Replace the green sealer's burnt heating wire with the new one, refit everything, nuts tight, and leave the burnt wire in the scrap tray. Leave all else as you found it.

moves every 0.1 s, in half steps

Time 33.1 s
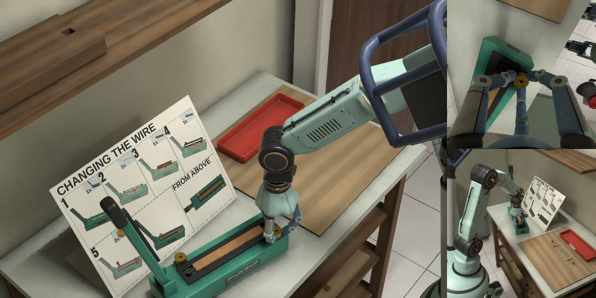C541 R519778494501600501566500425021t500482646i515510646m483509646e586664481

R501500502501412502500
R500498500500438500500m516492492
R500498500500468500500
hold
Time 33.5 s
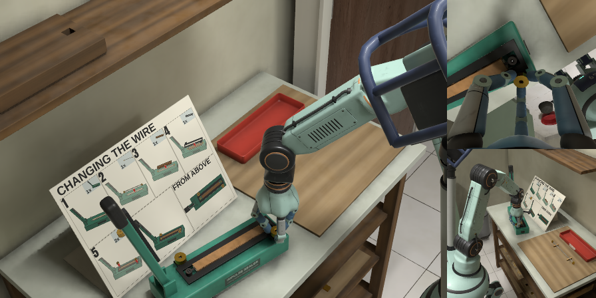C541 R519778494500600501593500464021t500482646i515510645m483509646e587663480

R501500502500498500500
hold
hold
R500498500t500509496i491491494m512494494
R500498500500504500500t500503499i497497499m504498499
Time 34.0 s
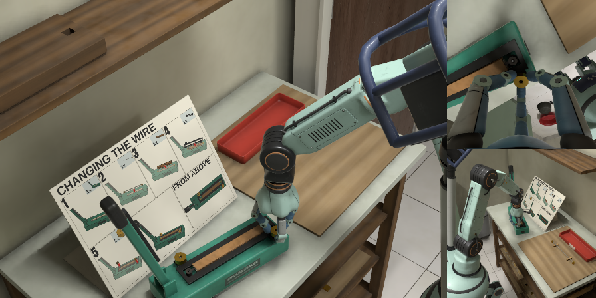C541 R519778494500600501594500466021t500481646i515510645m483509646e587663480

R500498500500522500500t500499500i501500500m499501500
R501498502500548500500t500497500i502501500m497501500
R499498503499576498500t500497499i503502499m497501499
R500500500499598498500t500498500
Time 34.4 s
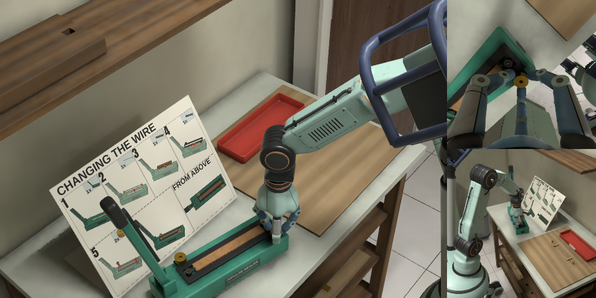C541 R519778494500600501582501443026t500479647i517511646m481511646e587663480

R499500498500608500500i501501500
R500500500500610500500t500499500
R500500500500608500500t500499500i501500501m500501501
R498500501498610501500i502500501m499501501
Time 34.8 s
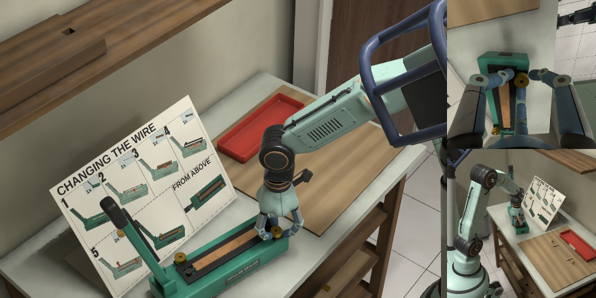C541 R519778494501600501517501401029t500477646i519512646m480511645e586663480

R500500500497612499500t500499500
R500500500499610498500
R500500500500610500500
R500500500500610500500i501500500
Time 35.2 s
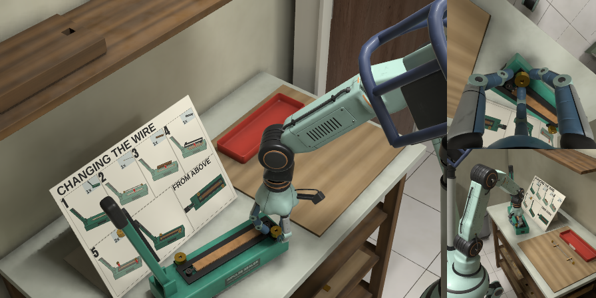C541 R519778494501600500438501421032t500476646i520512646m479512646e586663481

R500500500497610499500
R500500500497610499500
R500500500500610500500
R500500500500612500500
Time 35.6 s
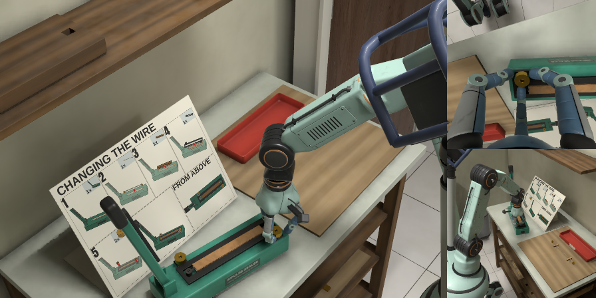C541 R519778494500600499400500493032t500476646i521512646m479512646e587663481

R500500500500610500500
R500500500499610498500
R500500500497610499500
R500500500498610501500
